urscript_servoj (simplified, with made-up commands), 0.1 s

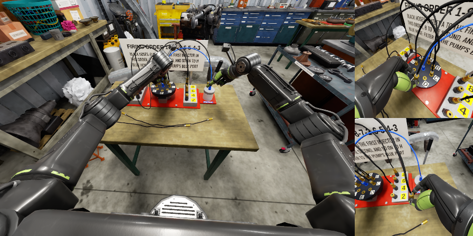R joints 73 32 -58 73 64 -65 70, 671 -138 199, 5 63 -78, 91 -34 -22, 2, tips 14 35 124, 16 58 126, 7 45 63, -10 43 56, -22 42 51. L joints 74 11 -58 61 24 -88 107, 709 116 184, 36 -29 -88, -49 -87 8, 1, tips 14 -36 124, 15 -60 126, 7 -45 63, -10 -43 56, -22 -42 51. Torso joints 456. Base. Head 3 49. Camera 103 3 571, 65 4 -76, 6 -100 0
right: servoj([1.2664, 0.5612, -1.0045, 1.2679, 1.1126, -1.1400, 1.2261])
right: rq_move(250)
right: set_thumb([0.014, 0.035, 0.124])
right: set_index([0.016, 0.058, 0.126])
right: set_middle([0.007, 0.045, 0.063])
right: set_ring([-0.010, 0.043, 0.056])
right: set_little([-0.022, 0.042, 0.051])
left: servoj([1.2933, 0.1956, -1.0106, 1.0691, 0.4209, -1.5373, 1.8739])
left: rq_move(252)
left: set_thumb([0.014, -0.036, 0.124])
left: set_index([0.015, -0.060, 0.126])
left: set_middle([0.007, -0.045, 0.063])
left: set_ring([-0.010, -0.043, 0.056])
left: set_little([-0.022, -0.042, 0.051])
set_torso([0.456])
set_base([0.000, 0.000, 0.0000])
set_head([0.0559, 0.8608])

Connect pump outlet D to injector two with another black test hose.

right: servoj([1.2751, 0.4265, -1.0257, 1.1598, 1.0523, -1.1074, 1.2589])
right: rq_move(255)
right: set_thumb([0.016, 0.050, 0.119])
right: set_index([0.018, 0.044, 0.120])
left: servoj([1.3142, 0.1308, -1.0186, 0.9443, 0.4035, -1.4764, 1.8594])
left: rq_move(255)
left: set_thumb([0.016, -0.051, 0.119])
left: set_index([0.018, -0.044, 0.121])
left: set_ring([-0.011, -0.043, 0.055])
set_base([0.000, 0.000, -0.0005])
set_head([0.0530, 0.8608])
